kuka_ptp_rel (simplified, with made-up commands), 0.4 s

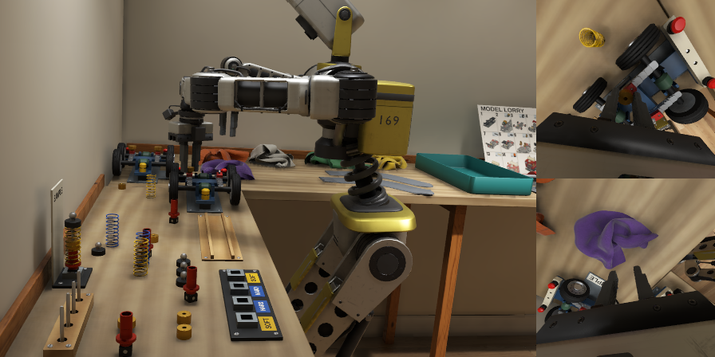R joints 119 103 -107 114 -91 103 -43, 290 -480 151, 0 0 -100, -81 59 0, 29. L joints 87 -16 -92 67 -92 88 -150, 387 -160 92, 0 0 -100, -79 -61 0, 24. Torso joints 371. Base. Camera 291 1311 384, -8 -98 -21, -100 6 7

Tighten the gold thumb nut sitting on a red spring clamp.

R: PTP_REL {A1 0.02, A2 0.03, A3 0.04, A4 0.07, A5 0.00, A6 0.04, A7 0.04}
L: PTP_REL {A1 0.00, A2 0.11, A3 0.03, A4 0.19, A5 0.05, A6 0.01, A7 -2.04}
L: GRIP(0.0)
